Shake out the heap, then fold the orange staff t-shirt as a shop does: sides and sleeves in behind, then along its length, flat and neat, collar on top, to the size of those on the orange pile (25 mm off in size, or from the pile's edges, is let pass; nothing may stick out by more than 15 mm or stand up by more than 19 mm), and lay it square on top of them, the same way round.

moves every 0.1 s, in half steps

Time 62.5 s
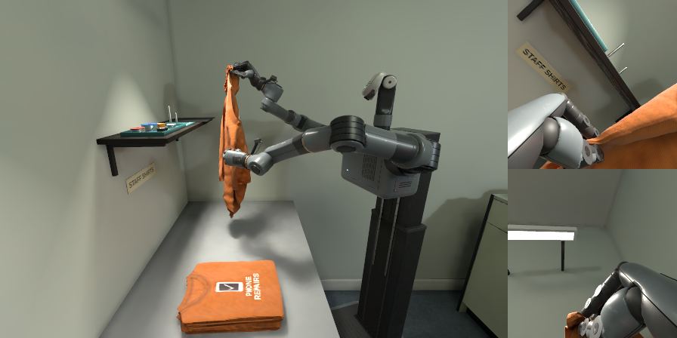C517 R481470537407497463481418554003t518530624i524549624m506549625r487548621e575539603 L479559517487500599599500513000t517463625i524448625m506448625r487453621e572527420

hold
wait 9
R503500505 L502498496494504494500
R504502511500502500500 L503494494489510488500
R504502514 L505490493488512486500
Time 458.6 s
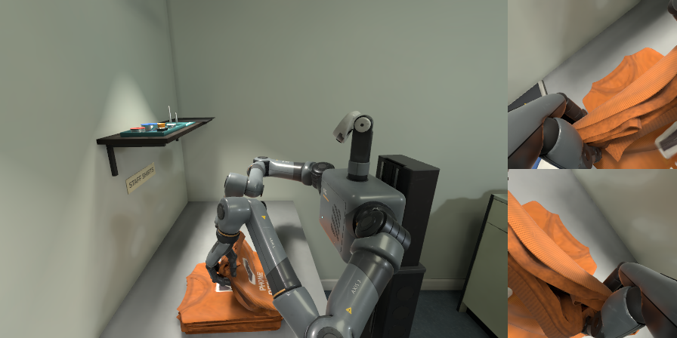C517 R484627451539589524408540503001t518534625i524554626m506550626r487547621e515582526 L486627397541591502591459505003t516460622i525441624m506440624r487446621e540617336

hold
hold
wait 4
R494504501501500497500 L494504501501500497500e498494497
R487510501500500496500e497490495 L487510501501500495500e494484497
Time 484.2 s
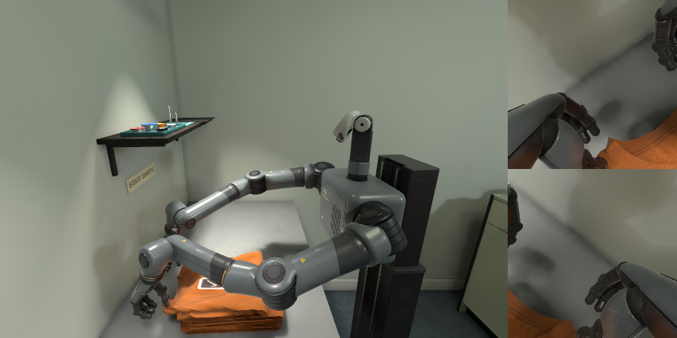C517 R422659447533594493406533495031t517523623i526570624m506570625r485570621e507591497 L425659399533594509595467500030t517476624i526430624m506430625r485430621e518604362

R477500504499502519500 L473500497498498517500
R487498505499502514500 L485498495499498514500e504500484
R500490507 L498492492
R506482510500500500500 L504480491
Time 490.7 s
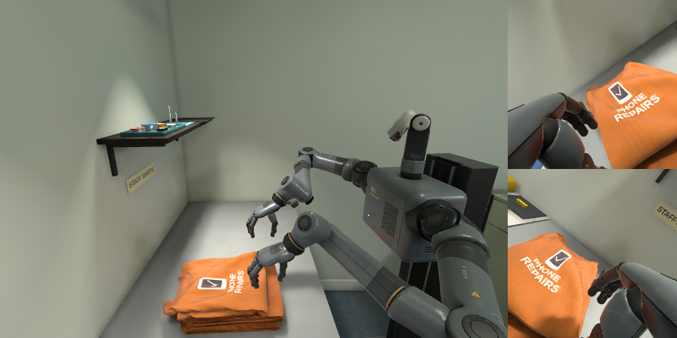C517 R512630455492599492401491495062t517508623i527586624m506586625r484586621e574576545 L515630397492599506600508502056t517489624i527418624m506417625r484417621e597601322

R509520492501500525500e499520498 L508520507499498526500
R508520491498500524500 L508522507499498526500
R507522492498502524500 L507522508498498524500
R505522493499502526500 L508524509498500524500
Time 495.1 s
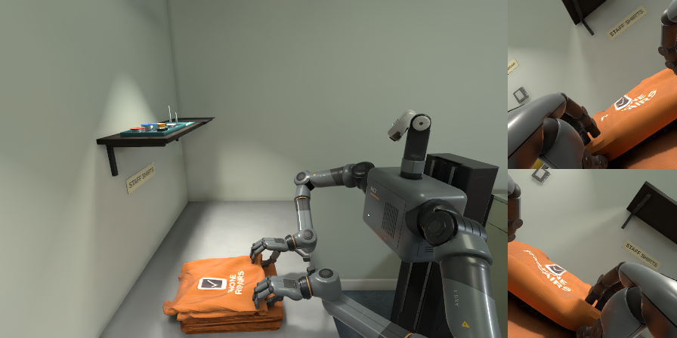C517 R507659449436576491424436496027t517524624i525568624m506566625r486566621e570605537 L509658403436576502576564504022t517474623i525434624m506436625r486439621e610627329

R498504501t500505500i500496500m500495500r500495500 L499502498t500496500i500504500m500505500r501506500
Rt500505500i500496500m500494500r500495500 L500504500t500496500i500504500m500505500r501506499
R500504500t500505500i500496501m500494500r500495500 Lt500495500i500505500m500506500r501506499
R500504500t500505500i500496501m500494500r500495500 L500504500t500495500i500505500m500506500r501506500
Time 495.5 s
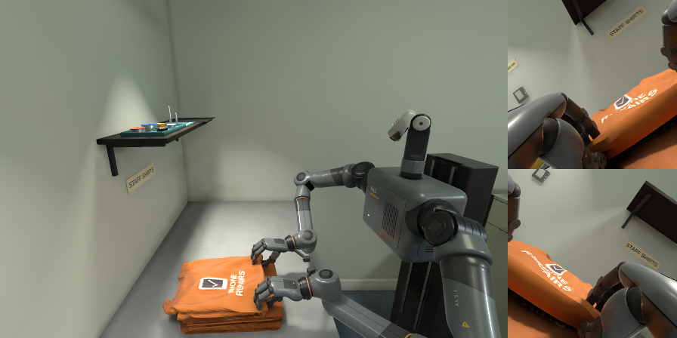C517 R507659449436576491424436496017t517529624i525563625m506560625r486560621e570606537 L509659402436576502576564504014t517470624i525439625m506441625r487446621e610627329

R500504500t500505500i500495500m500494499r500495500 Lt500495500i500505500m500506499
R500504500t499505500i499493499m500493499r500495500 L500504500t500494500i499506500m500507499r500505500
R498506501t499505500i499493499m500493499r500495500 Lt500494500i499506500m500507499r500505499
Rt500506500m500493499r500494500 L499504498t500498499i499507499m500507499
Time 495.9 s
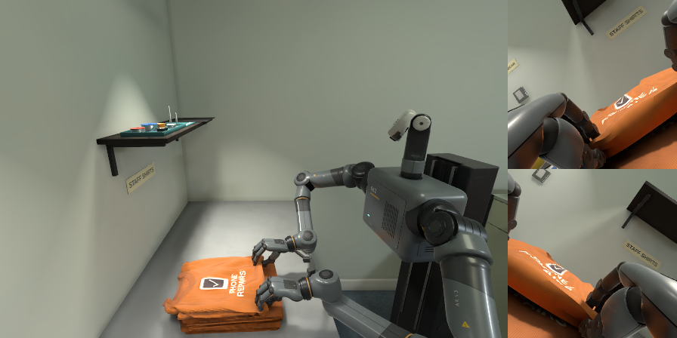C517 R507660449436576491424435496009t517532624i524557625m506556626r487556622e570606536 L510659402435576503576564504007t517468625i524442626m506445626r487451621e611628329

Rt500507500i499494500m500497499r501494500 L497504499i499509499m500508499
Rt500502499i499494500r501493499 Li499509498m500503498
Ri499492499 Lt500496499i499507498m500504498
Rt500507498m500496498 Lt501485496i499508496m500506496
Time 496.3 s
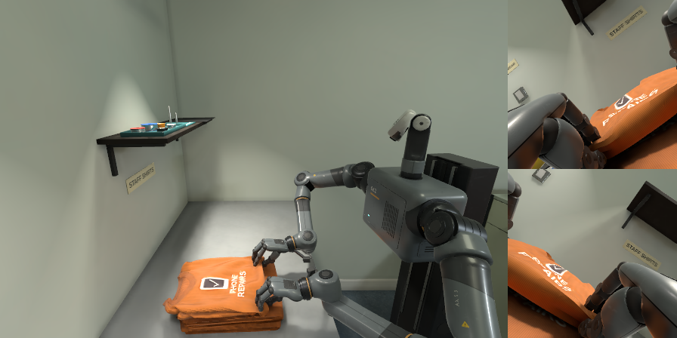C517 R507659449436576491424435496008t517530625i524554626m506556626r487551622e570606536 L509659403435576503576565504006t517470624i524447626m506447626r487452621e611628329

Rt501518495i499491496m500494497 Lt502475492i499513494m500509495
Rt502528491i499487494m500491496r500497499 Lt503469488i499517492m500511494
Rt504534487i499483492m500489495
Rr500494497
Rt504532487
Lm500512494
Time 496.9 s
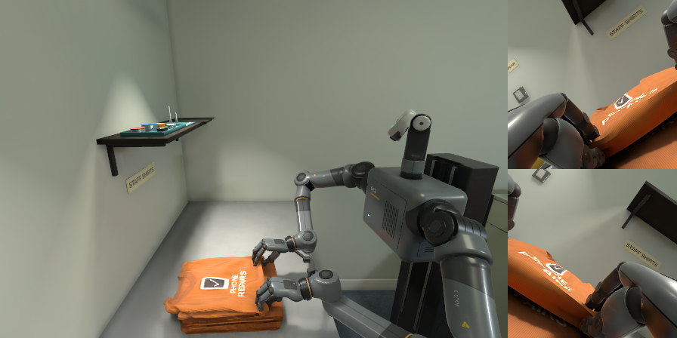C517 R507659449436576491424435496005t517535624i524555626m506556626r487551622e570606536 L510659402435576502576564504003t517466624i524446625m506447626r487452621e611628329

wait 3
R501500502 L500500500
R503496501 L502494499
R505492501 L506490499
R510490501e498492501 L509488499
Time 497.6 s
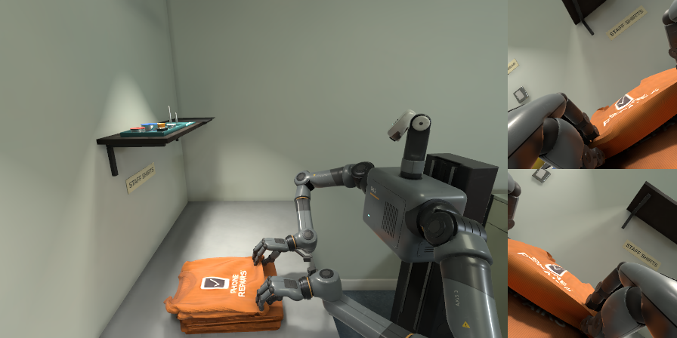C517 R508659449436576492424436496004t517535624i524555626m506556626r487551622e570606537 L510658402436576502577564504003t517466623i524446625m506447626r487452621e611627328

R512492500 L511490498
R513494499 L511494498
R515498498 L513498499
R516500500 L515500498
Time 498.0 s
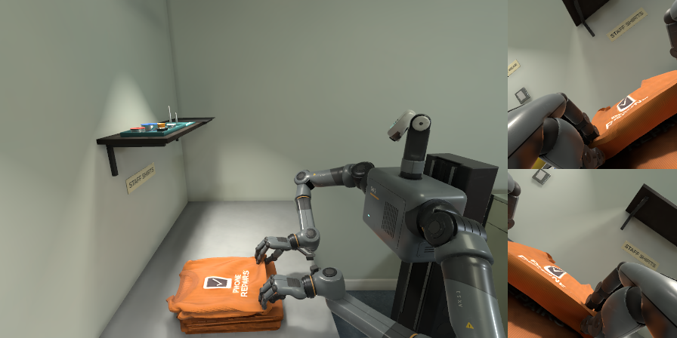C517 R510657449436576491424436496004t517535624i524555626m506556626r487551622e570605538 L513657402436576503576564504003t517466623i524446625m506447626r487452621e612627327

R518500499 L516500500
R518500499 L516500500
R518500499 L518500499
R518500499 L518500499
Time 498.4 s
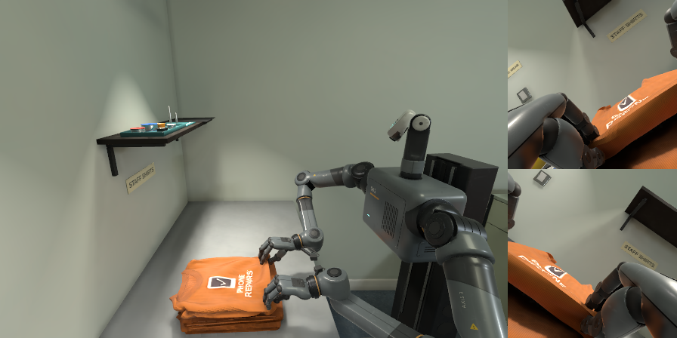C517 R514657449436576491424436496004t517535624i524555626m506556626r487551622e571606538 L516657402436576502576564504003t517466623i524446625m506447626r487452621e615626326

R516500500 L516502500e504494495
R513502499 L514502501
R513506499 L512504500
R512508500e498502497 L512508500
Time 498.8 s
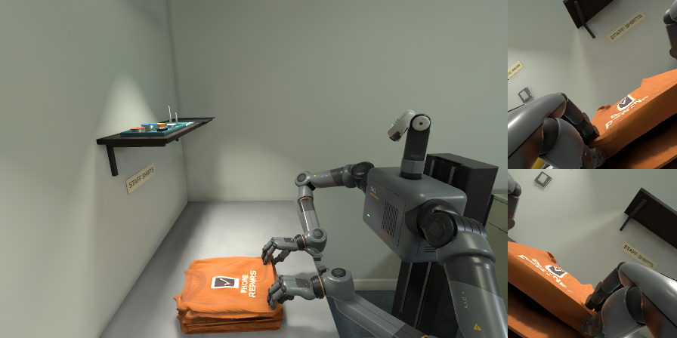C517 R517658449436576491424436496004t517535624i524555626m506556626r487551622e572607538 L519657402436576502576564504003t517466623i524446625m506447626r487452621e616626326

R509506499 L510506501
R506504499 L507504500
hold
L502502499
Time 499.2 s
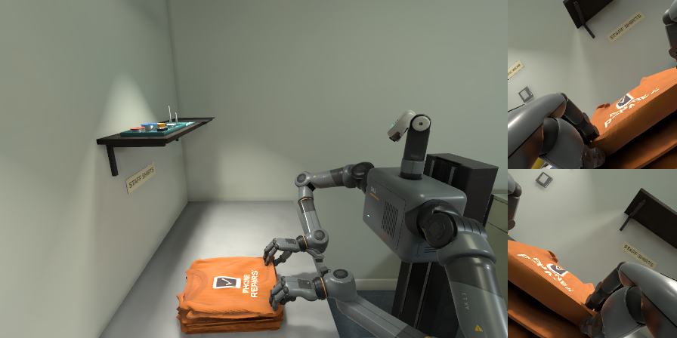C517 R519659449436576491424435496004t516535624i524555626m506556626r487551622e571607538 L521658402435576502576564504003t517466623i524446625m506447626r487452621e617626326

hold
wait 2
R503500501t503529488i499484493m500491495r500497498 Lt503474490i499516493m500510495r500499500
R503498501t502513495i500498498m500501498r499507500 L503498501t501489496i500502498m500498498r499489501
R503498501t501492499i501513499m500509498r499515500 L503496501t500508500i501486500m500485499r498480501
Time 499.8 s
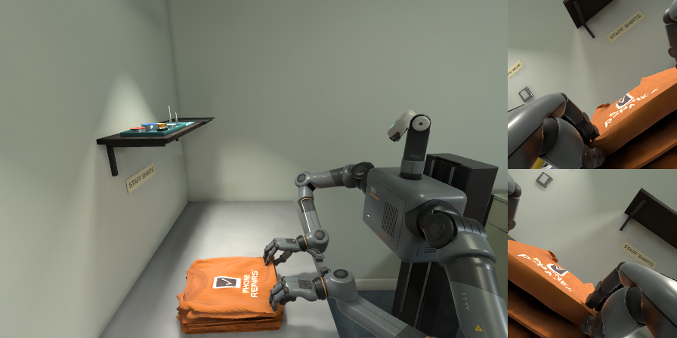C517 R519659449436576491424436496006t517536624i524557626m506558625r487555622e571607538 L521658402436576502576564504005t517466623i524444625m506444626r487446621e617626325

R502496499t500483499i502517499m500515499r498517500 L503496501t500515500i502482500m500481500r498476501
R502496499t500480500i501515499m500513499r498519499 L503496501t500518500i502484499m500485498r499485500
R502496499t500487500i501511500m500513500r499512499 L502496499t500512500i501488499m500489499r499492499
Rt500495500i500505500m500506500 L502498499i500495499m500495499r500496499
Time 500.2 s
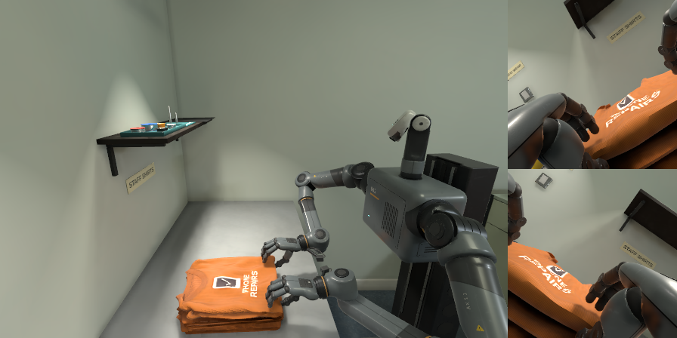C517 R519658448436576491424436496039t517519623i526574625m506574624r485575621e572607538 L521657402435576502576564504038t517480623i526425624m506426624r485427621e617626325

R501498502i500502500r500501500 L501498502t500505500i500498500
R503498501 L501498502
R503498501 L503496501t500504501
R502496499t500501500
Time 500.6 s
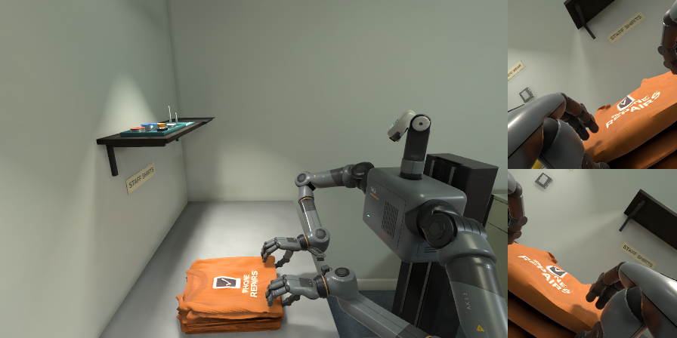C517 R520658449436576491424436496042t517517623i526575625m506575624r485575621e572607538 L522657402436576502577564504043t517484623i526425624m506425624r485425621e617626325

L502496499t500501501
Lt500498500
Lt500497500
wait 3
R503500501
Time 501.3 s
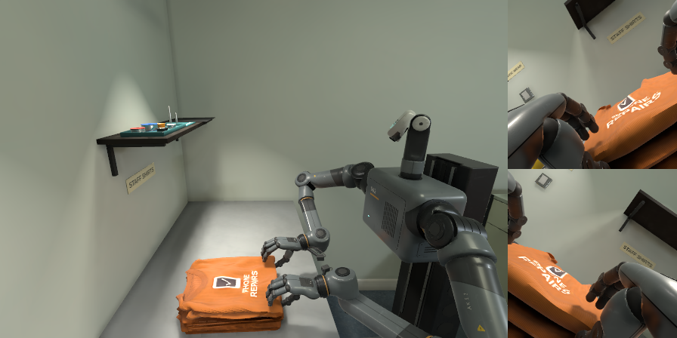C517 R520657448436576491424436496041t517518623i526575625m506575624r485575621e572607538 L522656402436576502576564504041t517482624i526425624m506425624r485425621e618625325

hold
hold
hold
R512498500 L512500500
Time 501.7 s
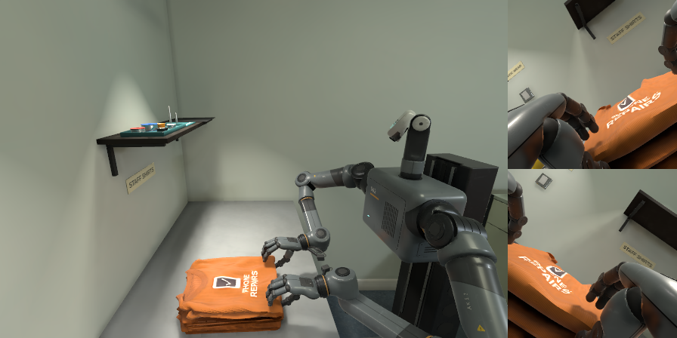C517 R520657449436576491424436496041t517518623i526575625m506575624r485575621e572607538 L522656402436576502576564504041t517482624i526425624m506425624r485425621e618625325

R522496501 L523498500
R525492504501500497500 L528494500499500498500
R524486505501500495500 L524488498499500494500
R515474510500502488500e503476512 L516476495500500488500
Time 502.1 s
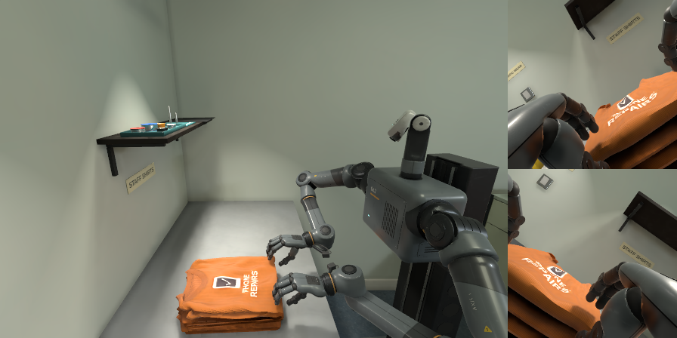C517 R526655449438578492422438496041t517518623i526575625m506575624r485575621e573607540 L528654402438578502578562504041t517482624i526425624m506425624r485425621e620624323

R509464511500502484500 L509464492500500484500
R504456511502500483500 L506460490501500481500e487464485
R503454512502500480500 L503456489501500481500e483462487
R500458512501500478500 L499458491500500479500e479460487
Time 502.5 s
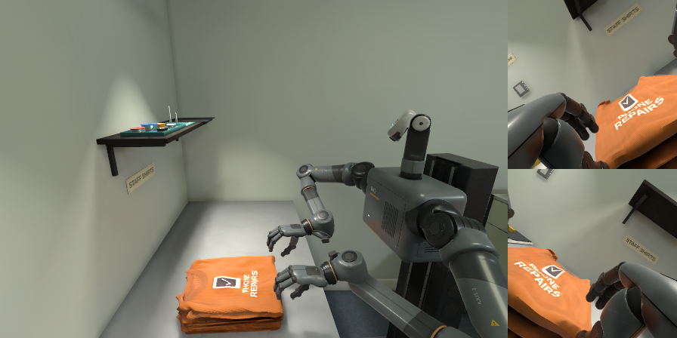C517 R527646452450586493413450496041t517518623i526575625m506575624r485575621e574599544 L529646400449586503586550504041t517482624i526425624m506425624r485425621e618617320

R495462512500500477500 L495464491500500477500e478464490
R491466512501498474500 L491468492501500474500e477468492
R490468510501498474500 L489468493501502474500e480482498
R487466510501500474500 L486466492501502474500e478488501
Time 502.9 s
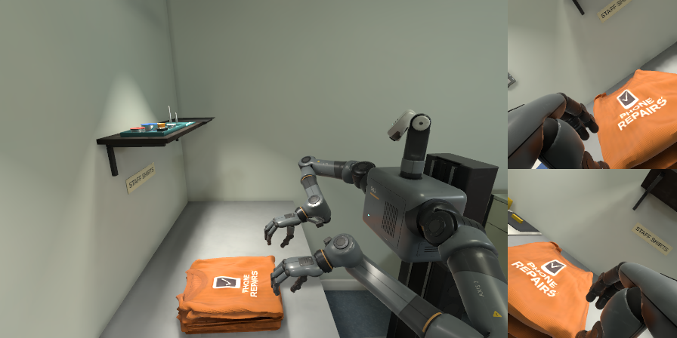C517 R525639455468594493406467496041t517518623i526575625m506575624r485575621e576588548 L527639398467594504594533503041t517482624i526425624m506425624r485425621e614610318

R483466510501500474500 L483468491501502474500
R477468509501500474500 L478470490501502474500
R474470511501500474500 L475472489501500474500
R471470510499500475500 L472470491503500473500
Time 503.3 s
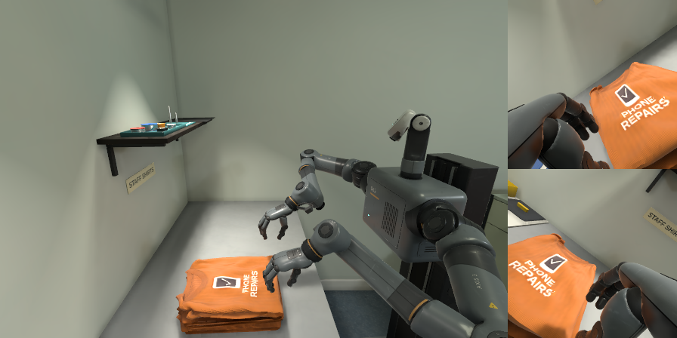C517 R521632457487599493401487495041t517518623i526575625m506575624r485575621e577580549 L523633396486599505599513503041t517482624i526425624m506425624r485425621e607605319

R469472511499500475500 L467470491503502473500
R467472510501498474500 L464472491501502474500
R461474509501500474500 L462474490501500474500
R458474508500500472500e484472479 L457474490501502474500
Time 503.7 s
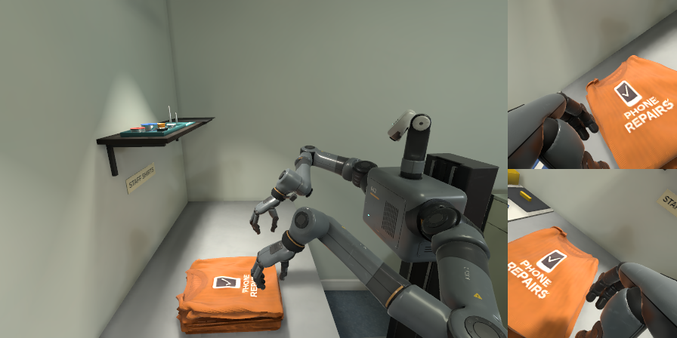C517 R514626459507599493400507495041t517518623i526575625m506575624r485575621e575574547 L516627394507600507600493502041t517482624i526425624m506425624r485425621e597601323

R457476509500500472500 L455476489501502474500
R454476508501500474500 L453476490502500476500
R451480507500500477500 L451478491502500476500
R451482507500500477500 L451480491500502477500
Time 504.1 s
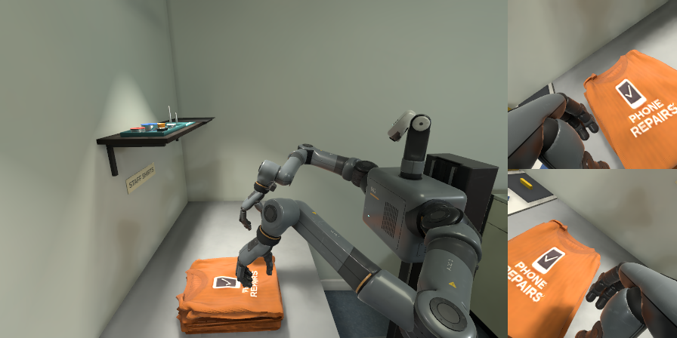C517 R504622461527596493404526495041t517518623i526575625m506575624r485575621e570570541 L506622392527596508596473501041t517482624i526425624m506425624r485425621e585598330

R456484507500500479500 L454484492501502478500
R465488504500500484500 L464488493501500486500
R474492503501500490500 L475490496501500490500
R487496501 L487494498
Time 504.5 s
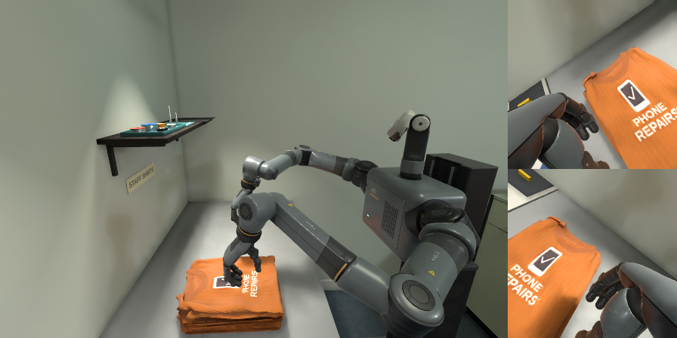C517 R497619461537592493407537495041t517518623i526575625m506575624r485575621e565570534 L499619391538592509593462499041t517482624i526425624m506425624r485425621e576595338

L497498499
R501498502500500500500
hold
hold
hold
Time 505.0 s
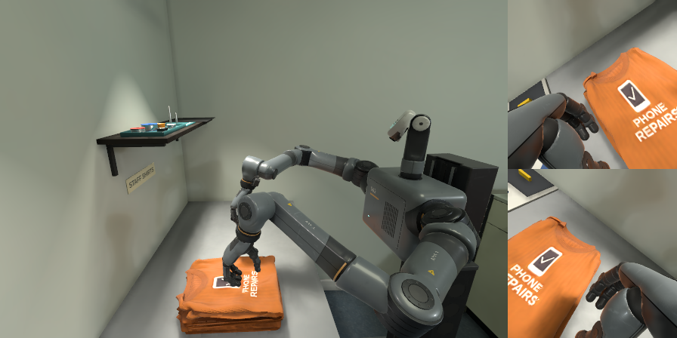C517 R497619462537592493407537495041t517518623i526575625m506575624r485575621e565570533 L499619390537592509593463500041t517482624i526425624m506425624r485425621e576595338

Lt515493500i501489500m500496502r500499500
Lt540474493i503467496m500478503r499488501
Lt552453478i506445482m500455498r497471500
Lt538438462i505450477m500439485r495444485
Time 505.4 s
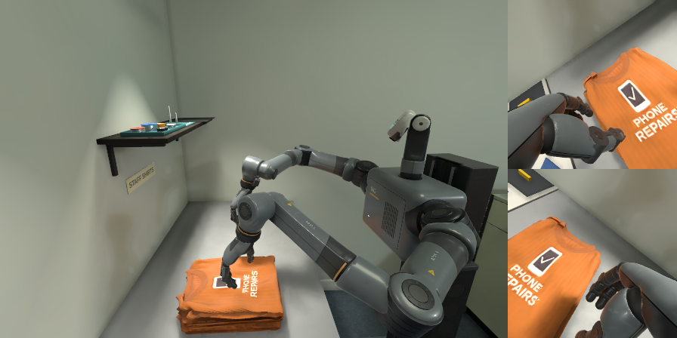C517 R497619462537592493407537495041t517518623i526575625m506575624r485575621e565570533 L499619390537592509593463500047t565451613i530382616m506392627r483405623e576595338

Lt502436456i504465476m500451480r495449480
Lt486457469i502485486r497468483
Lt490483488i501495496m500489491
Lt496500501i499507507m500501500r499495495
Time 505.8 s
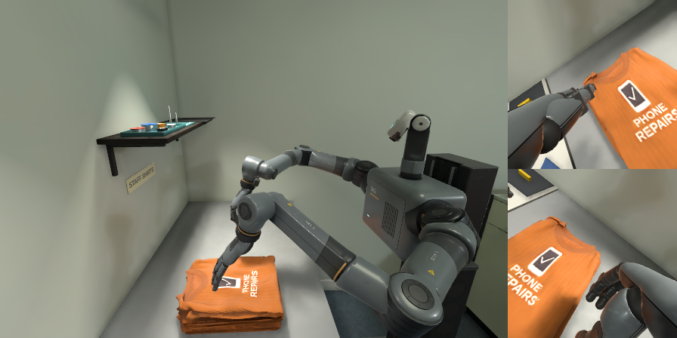C517 R497619462537592493407537495041t517518623i526575625m506575624r485575621e565570533 L499619390537592509593463500028t563400576i533359598m506353607r479362604e576595338

Lt497514510i496537526m500536517r502520511
Lt487527512i493569529m500585505r507569512
Lt476539508i492580516m500593471r508595480
Lt468543497m500564451r506574453
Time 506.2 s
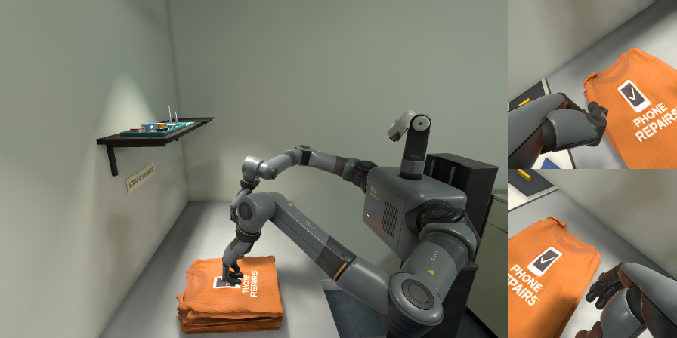C517 R497619462537592493407537495041t517518623i526575625m506575624r485575621e565570533 L499619390537592509593463500000t546430588i525435628m506446602r486445604e576595338

Lt474532493i498527496r502532453
Lt486516495m500504485
Lt491506496i500498501m500501496r500500493
L497500499t491505496
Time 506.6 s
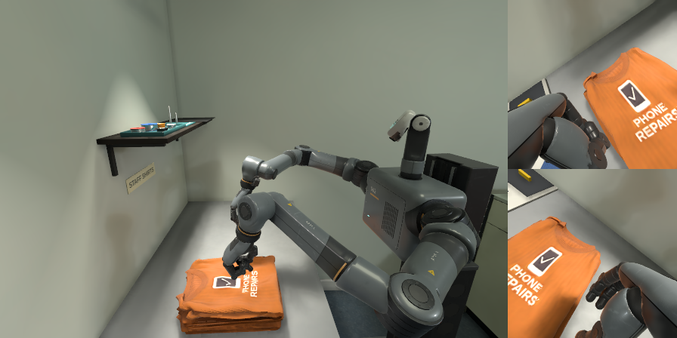C517 R497619462537592493407537495041t517518623i526575625m506575624r485575621e565570533 L499619390537592509593463500000t535451586i523463619m506456576r487460568e576595338

L485500502499500505500t492505497m500500499
L468500505499500510500t492506496i501491503r500500499
L453502506497500515500t493505497i501490504
L442506508497500518500t494505496i501489504
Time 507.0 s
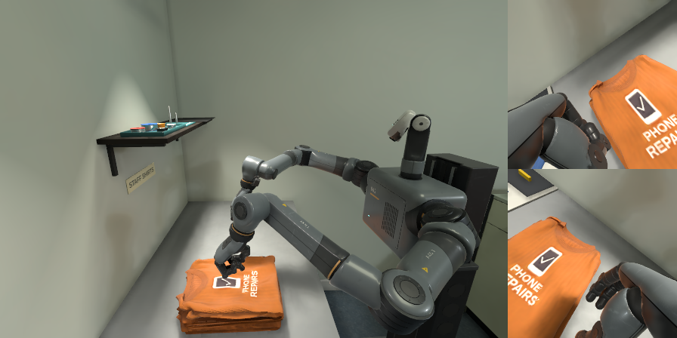C517 R497619462537592493407537495041t517518623i526575625m506575624r485575621e565570533 L491620391529595508596471500000t535453585i522465618m506456575r487460567e574595340

L441508509496500521500t494505496i501487505e488496516
L443510510497500523500t495506496
L447512508498498524500i501486506
L448516507498498524500t496507496
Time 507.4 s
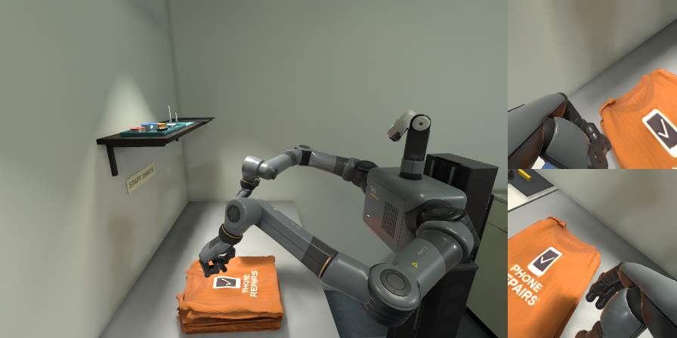C517 R497619462537592493407537495041t517518623i526575625m506575624r485575621e565570533 L478622393513599506599486501000t535454585i522465618m506456575r487460567e571595344

L450520506497500523500
L451522507497500523500t496507496i501485506
L456524507497498523500
L458524508497498523500t494505497
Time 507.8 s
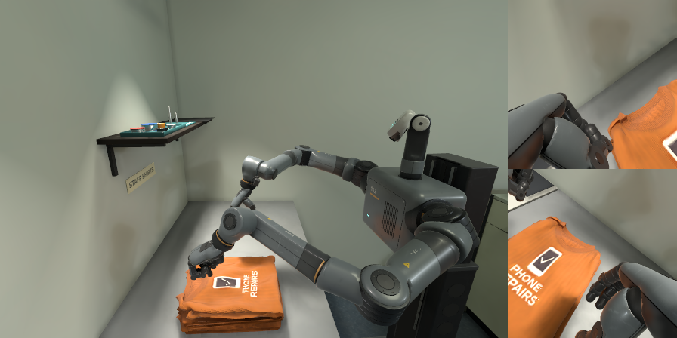C517 R497619462537592493407537495041t517518623i526575625m506575624r485575621e565570533 L467627394497600503600503502000t536456585i522465618m506456575r487460567e570598348

L463526508497500523500t494505496
L465528507499500522500
L466530506499498522500t495505497
L466530506497498523500t495505496
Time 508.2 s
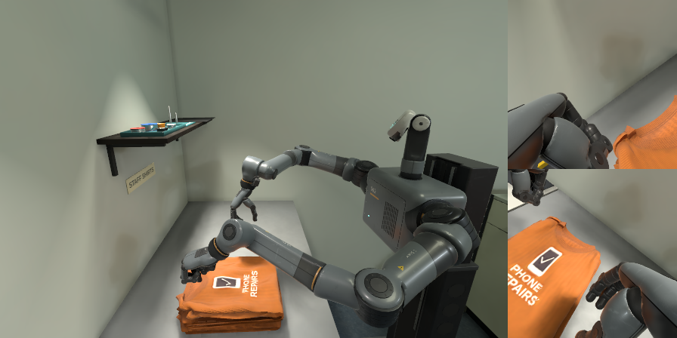C517 R497619462537592493407537495041t517518623i526575625m506575624r485575621e565570533 L458633396482598501598518503000t536456585i522465618m506456575r487460567e569603351

L471532505497500523500
L473530506497500523500
L478532506498500517500
L478534506498500513500
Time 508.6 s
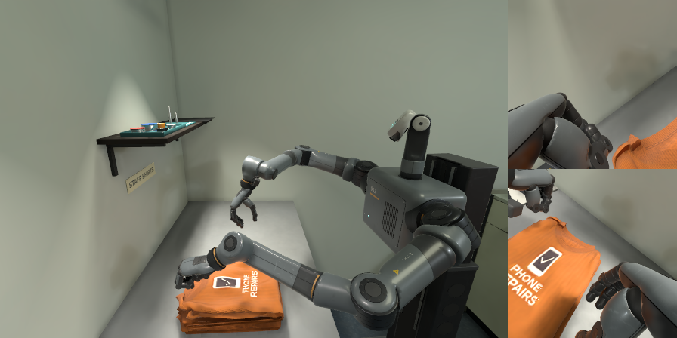C517 R497619462537592493407537495041t517518623i526575625m506575624r485575621e565570533 L452639397468595499595532502000t536456585i522465618m506456575r487460567e570608353

L481540507500500507500
L481546504
L484546505e494508522
L488542503
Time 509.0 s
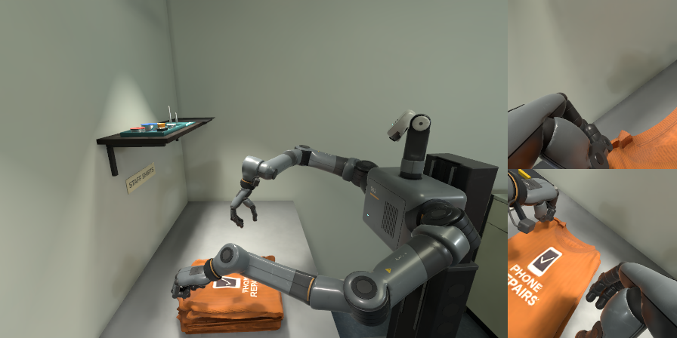C517 R497619462537592493407537495041t517518623i526575625m506575624r485575621e565570533 L448649398467594499594533502000t536456585i522465618m506456575r487460567e569612359

L492532502
L495526503t494505495
L497512499t495504496
L500504500t493504496i501486506
